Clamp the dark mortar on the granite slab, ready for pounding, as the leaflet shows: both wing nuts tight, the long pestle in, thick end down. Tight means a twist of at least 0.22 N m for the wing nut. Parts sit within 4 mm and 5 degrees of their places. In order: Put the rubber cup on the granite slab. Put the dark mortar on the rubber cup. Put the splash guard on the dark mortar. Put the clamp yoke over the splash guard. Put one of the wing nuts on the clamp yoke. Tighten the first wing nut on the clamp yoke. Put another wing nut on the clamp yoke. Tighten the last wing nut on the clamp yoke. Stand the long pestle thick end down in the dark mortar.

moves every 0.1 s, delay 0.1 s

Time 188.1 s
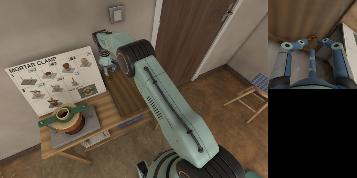C555 R457661401500600500409500458032t500476647i521512647m480512646e500571330

hold
hold
hold
R500505499
R501512499500499501500
R501519499
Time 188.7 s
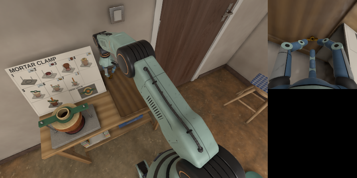C555 R457663401500600500409500458032t500476647i521512647m480512646e500572331

R501522500500499500500
R501519500
R500512500
R500506500
hold
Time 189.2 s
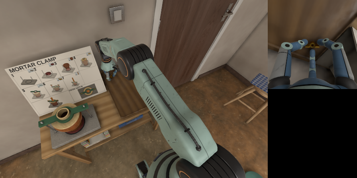C555 R458672401500600500410500456032t500476647i521512647m480512646e499577332

hold
Rt500505500i496497500m504498500
hold
Rt500505500i496497500m504497500
Rt500505500i495498500m504497500
Rt500505500i495498500m504497500
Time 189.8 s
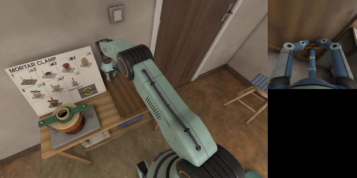C555 R458673401500600500410500456023t500481647i517510647m483510646e499577332

Rt500501499i498499499m501499499
Rt500505498i494497497m506497497
Rt500508496i490494494m511494494
Rt500510495i488494494m513492493
Rm513492493
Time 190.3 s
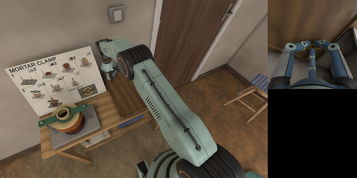C555 R458673401500600500410500456014t500486646i513507645m486509646e499577332

Rt500509496m513492493
Rt500507497i491496496m511493494
Rt500505498i493498497m509494495
R500499500
R500494500
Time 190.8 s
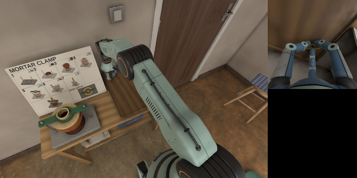C555 R458673401500600500410500456013t500486646i512506645m486508646e499577332

R500488500
R500476500
R500465500
R500457500
R500453500499499500500
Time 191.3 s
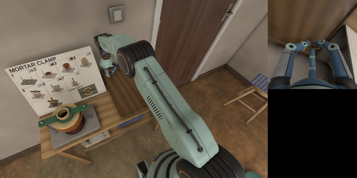C555 R458662401500600500410500457014t500486646i512507645m486508646e500571331

R500451499
R500452498500499500500t500507497i491498496m511493494
R500453494500497500500t500508496i490497495m512492493
R500453489500494500500t500507497i491498496m511493494
R500456481499490500500t500505497i493499497m509493495
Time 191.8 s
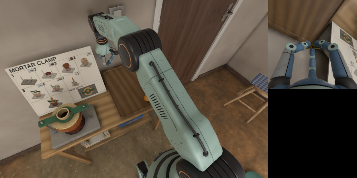C555 R458636400499600500411500454013t500486646i512507645m486508646e503559326

R500459472499486499500t500506498i492498497m510493495
R500468459500480499500
R500478447500474500500t500507497i491498496m512493494
R500489440499470500500t500508496i490497495m513492493
R498498440499468499500
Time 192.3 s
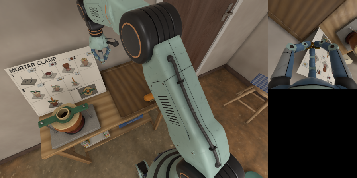C555 R457617381500600500431500428013t500486646i512507646m485508646e507537311

R494503439499464499500m512492493
R489504439499461500500i491497496
R482505442499458500500
R476506445500455500500
R472508451499456500500
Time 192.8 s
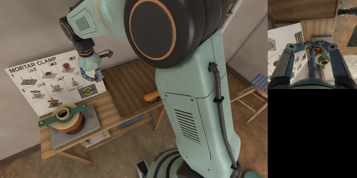C555 R452618348500600500495500400013t500487646i512507645m485508646e511523293

R471508457499459500500
R475511466499467501500
R482513475499476501500
R490514486500486501500
R496512494500494500500t499505497i493498497m511494494
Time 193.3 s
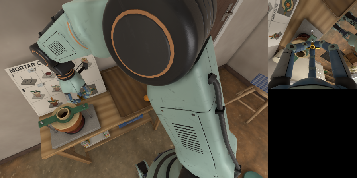C555 R439623326500600500560500420013t500487646i512507646m485508646e506523287

R499507499t499504498i495500498m510495495
Rt499504498
Rt499505498i494499498m512493494
Rt499505498
Ri493499497
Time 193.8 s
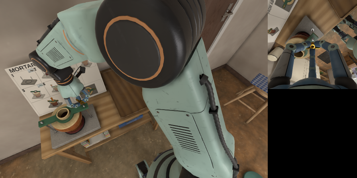C555 R438627325500600500564500423014t500486646i512508646m486508646e504524287

Rt499505498
hold
Rt499504498i494499498m511493494
R501501500
R501506501
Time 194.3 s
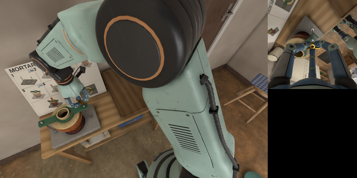C555 R438627325500600500564500423014t500486646i512507646m486508646e504524287

R502511502
R501512501
R500510500
R500507499
R500505499
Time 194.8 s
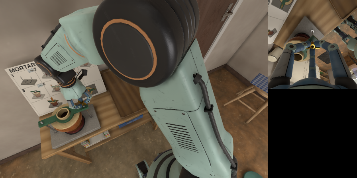C555 R438632325500600500564500423014t500486646i512507646m486508646e503525288

R500504499t499504498i495500498
R500503499
R500502499
R500502500
R500503500
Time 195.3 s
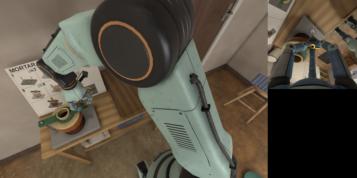C555 R438634325500600500564500423014t500486646i513507646m486508646e502525288

R500503501t499504498i494500497m512492493
hold
Rt499506497i492499497m513492492
Rt499507497i491498496m515491491
Rt499508496i489498495
Rt499508497m514492492
R500500500500502500500t499508497
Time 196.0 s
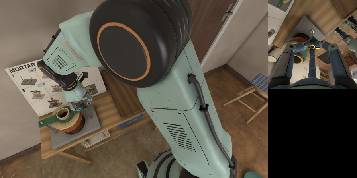C555 R438635325500600500564500423013t500487646i512507645m486508646e502526289

R500500500500506500500t499507497
R501501500500516500500t499506497i492499497m512493493
R501501500500528500500t499504498i494500498m510494494
R501501500500542500500t499504498m511493494
R501501500500553500500t499506497i492499497m514491492
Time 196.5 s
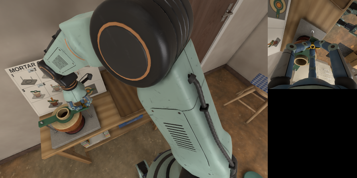C555 R438635325500600500535500406013t500487646i512507645m486508646e502526289

R501501499500557500500t499507497i490498496m516490491
R501501499500558500500t499507496i489498495
R501501499500558500500t499507496m515491491
R501501499500558500500t499507497m514491492
R500500499500558500500t499507497
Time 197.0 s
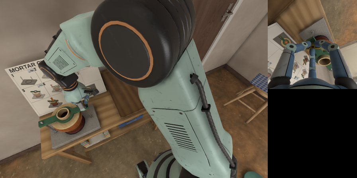C555 R439635324500600500434500425013t500487645i512507645m486508646e502525288

R500500499499559499500
R500501499499559500500
R499501499500558500500
R499500500500558500500t499507497m515491492
R499501500500558500500
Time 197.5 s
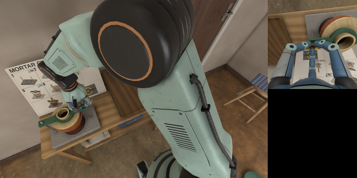C555 R438635324500600500404500527013t500487646i512507645m486508646e502525288

R499501500500558500500
R499501500500558500500
R499501501500558500500
R499501501500559500500t499506497i489499496m514492492
R499501501500558500500
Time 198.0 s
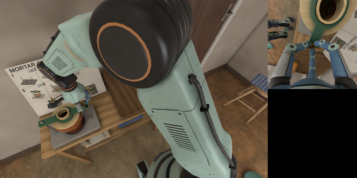C555 R438635324500600500481500598013t500487646i513507645m486508646e502526288

R499501501500558500500
R500501501500559500500
R500501502500559500500
R500501502500559500500
R500501501500557500500
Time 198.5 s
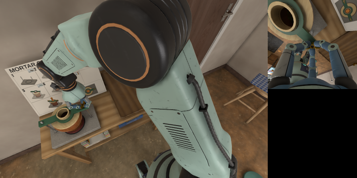C555 R438635324500600500579500561013t500487646i512507646m486508646e501526289

R501501501500554500500
R501501501500548500500
R501501501500537500500
R501501501500528500500t499505497i493499497m511494494
R500501501500518500500t500502499i497500499m504498498
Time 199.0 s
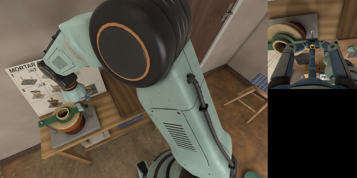C555 R438635325500600500598500478013t500487646i512507646m486508646e501526289

R500501501500510500500t500499500i501501500m499501500
R500501500500501500500t500497500i503502500m497501500
R500501500500493500500t500495500i504503500m496502500
R500500500500482500500t500481500i516510500m485508500
R500499500500470500500t500484501i515509501m488507501
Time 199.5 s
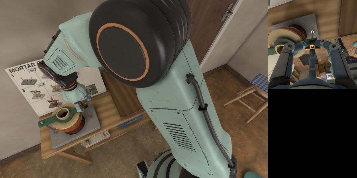C555 R438635325500600500596500474022t500482646i516509646m482510646e501526289

R500500500500457500500i510506501
R499500499500447500500
R499500499500443501500t500499500
R500500499500443501500
R501500499500443500500
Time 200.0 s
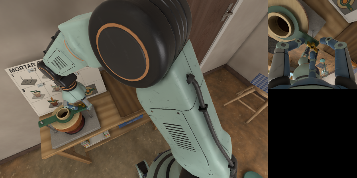C555 R438635324500600500580500560049t500467647i528516647m472516647e501526289

R500500499500442500500
R500500500500441500500
R501500500500442500500
R501500500500442500500
R500500500500442500500
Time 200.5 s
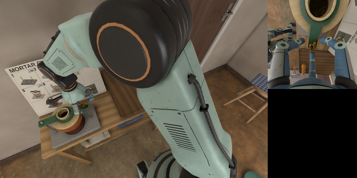C555 R438635324500600500482500598049t500467647i528516647m472516647e501526288

R500500500500442500500
R501500500500443500500
R501500500500442500500
R500499500500442500500
R500499501500442500500
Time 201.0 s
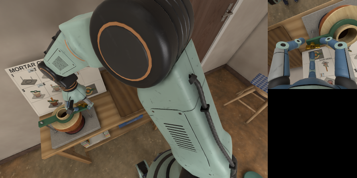C555 R438635324500600500404500528049t500467647i528516647m472516647e502525288

R500500501500441500500
R500500500500442500500
R500500500500442500500
R500499500500442500500
R500499500500444500500
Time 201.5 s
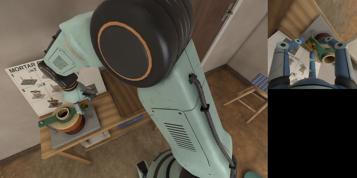C555 R438635324500600500433500426049t500467647i528516647m472516647e502525288

R499500500500447500500
R499500500500452500500t500506500i495497500m506497500
R500500500500462500500t500512500i490494500m511494500
R500499500500473500500t500512500i490494500m511494500
R500499500500486500500t500503499i497499499m502499499
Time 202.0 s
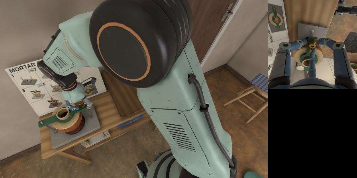C555 R438635324500600500514500401034t500476647i522513647m478513647e502526289

R500500500t500504498i494497497m507496497
Rt500508497i489494495m511493495
R500500500500500500500t500512496i486492494m515491493
Rt500508497m511493495
R500500501500502501500t500508496i490494495m510492494
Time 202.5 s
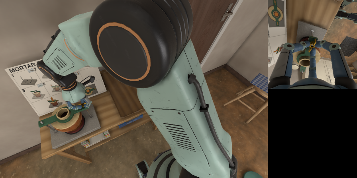C555 R438635324500600500522500402014t500484644i512508643m488508644e502526289

R500500501500514500500t500512494i486491491m515489490
R500500501500528500500
R500500501500543500500t500512494i486491492m515488490
R500500501500553500500m514488491
R500500501500557500500t500511495i487493493m513488491
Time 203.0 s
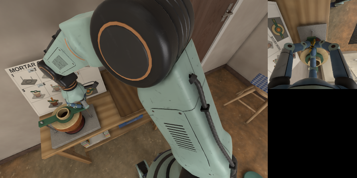C555 R438635324500600500473500404011t500486644i511506643m490509644e502525289

R500501501500560500500t500510495m512488491
R500501501500560499500t500508496i489495494m510488492
R500501501500558499500t500505498i493497496m506490495
R501501501500559500500t500503499i495498498m504491497
R501501501500559500500t500502499i497499499m502493498
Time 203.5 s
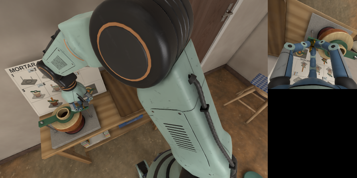C555 R438635324500600500402500482012t500485644i511507643m489509644e502526288

R501501501500559500500m502492498
R501501501500559500500t500504499i495498498m503491497
R501501500500559500500t500506498i493497497m505490496
R502501500500560500500t500507497i492496496m506490495
R502501500499559500500t500508497i492496496m507489495
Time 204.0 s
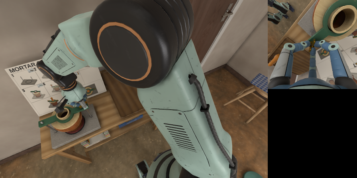C555 R438635324500600500440500580012t500485645i511507644m489509645e502525288

R501501500499558500500t500507498i493497497m505490496
R501501500500560499500t500506498i494497497
R501502499500559499500t500505498i496498498m504491496
R501502499500559500500t500504498i498499499m502492497
R501501499500558500500t500502499i499500500m501493498
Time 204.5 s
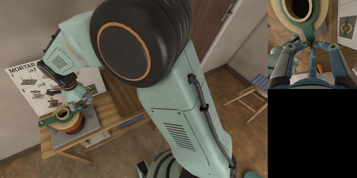C555 R438635325500600500545500589012t500485645i511507644m488508645e502526289

R500501499500559500500i500501500m500494499
R500502499500559499500t500502499
R500502499500554499500
R500501499500549500500t500503499
R499501499500539500500i498499499m501493498
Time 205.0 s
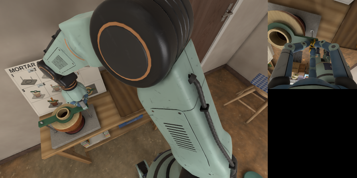C555 R438635324500600500600500505014t500484645i512508644m488509645e502526288

R499502499500529500500i498499500m501495499
R499501500500519500500t500501500i499500500m500498500
R499501500500510500500t500499500i501501500m499501500
R499502500500501500500t500496500i503502500m497501500
R499501500500493500500t500494500i505503500m495502500
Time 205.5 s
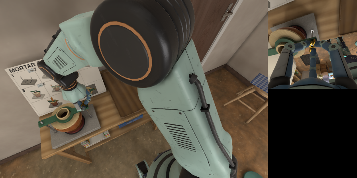C555 R438635324500600500594500466015t500484646i512508644m488510645e502525288

R500501500500482500500t500485501i515508502m483507501
R500500500500471500500m481507501
R500500500500458500500t500491501m488505501
R500500500500447500500m496501500
R500500500500443500500t500498500
